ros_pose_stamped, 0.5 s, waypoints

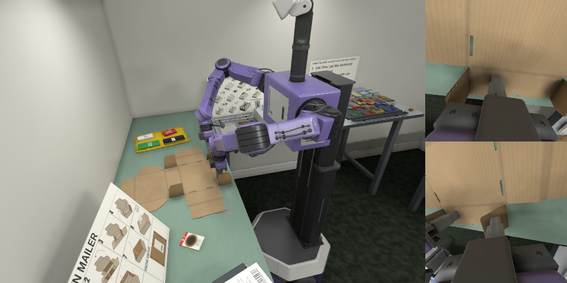R 421 -159 855, -3 32 -95, 8 -94 -32, 0. L 407 3 815, 1 -14 -99, 9 -99 14, 0. Base. Camera 555 898 1555, -12 -85 -51, -98 18 -7
right_pose: {position: {x: 0.4209, y: -0.1593, z: 0.8551}, orientation: {x: -0.986, y: -0.043, z: 0.010, w: 0.161}}
right_gripper: {position: 0.0000}
left_pose: {position: {x: 0.4073, y: 0.0025, z: 0.8151}, orientation: {x: 0.997, y: 0.044, z: 0.003, w: 0.069}}
left_gripper: {position: 0.0000}
base: {forward: 0.0000, left: 0.0000, turn_left: 0.000}

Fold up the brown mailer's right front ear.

right_pose: {position: {x: 0.4153, y: -0.1298, z: 0.8211}, orientation: {x: -0.995, y: -0.044, z: 0.004, w: 0.084}}
left_pose: {position: {x: 0.4076, y: 0.0023, z: 0.8109}, orientation: {x: 0.997, y: 0.044, z: 0.001, w: 0.070}}
